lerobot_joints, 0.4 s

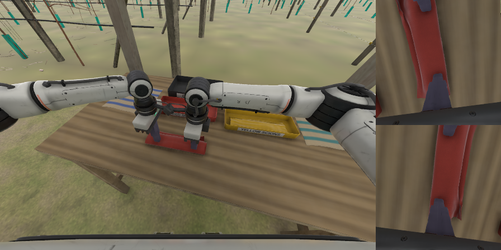R joints 83 18 -90 97 -97 89 3, 423 -26 27, 0 0 -100, 97 -24 0, 0. L joints 88 34 -95 99 87 -84 -39, 461 133 27, 0 0 -100, -97 24 0, 0. Torso joints 356. Base. Head 0 49. Camera 148 0 472, 66 0 -75, 0 -100 0
{"right_j1.pos": 83.4, "right_j2.pos": 17.8, "right_j3.pos": -90.3, "right_j4.pos": 97.2, "right_j5.pos": -96.7, "right_j6.pos": 88.6, "right_j7.pos": 3.5, "right_grip.pos": 0, "left_j1.pos": 87.5, "left_j2.pos": 33.7, "left_j3.pos": -94.8, "left_j4.pos": 98.9, "left_j5.pos": 87.1, "left_j6.pos": -83.9, "left_j7.pos": -38.6, "left_grip.pos": 0, "t1.pos": 355.7, "forward.pos": 0.0, "left.pos": 0.0, "turn_left.pos": 0.0, "pan.pos": 0.0, "tilt.pos": 48.8}

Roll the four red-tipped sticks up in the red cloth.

{"right_j1.pos": 83.2, "right_j2.pos": 17.6, "right_j3.pos": -90.4, "right_j4.pos": 100.0, "right_j5.pos": -96.9, "right_j6.pos": 88.8, "right_j7.pos": 6.4, "right_grip.pos": 0, "left_j1.pos": 87.2, "left_j2.pos": 35.5, "left_j3.pos": -94.9, "left_j4.pos": 102.6, "left_j5.pos": 86.6, "left_j6.pos": -84.0, "left_j7.pos": -36.6, "left_grip.pos": 0, "t1.pos": 355.5, "forward.pos": 0.0, "left.pos": 0.0, "turn_left.pos": 0.0, "pan.pos": 0.1, "tilt.pos": 48.8}
